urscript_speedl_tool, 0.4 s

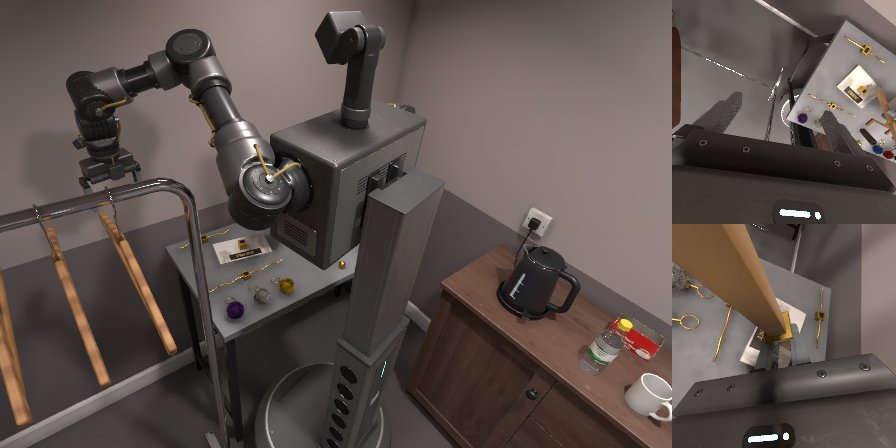R -209 861 1150, -62 70 -36, -77 -45 45, 16. L -515 627 863, 0 100 0, 63 0 78, 110. Base. Camera 1038, 6 60 79, 99 -10 0

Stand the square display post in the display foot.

speedl(in_tool([0.010, 0.033, 0.038, -0.04, -0.02, 0.73]), a=5) # right
rq_move(255) # right
speedl(in_tool([0.000, 0.000, 0.000, 0.00, 0.00, 0.00]), a=5) # left
rq_move(0) # left
set_base([0.000, 0.000, 0.000])
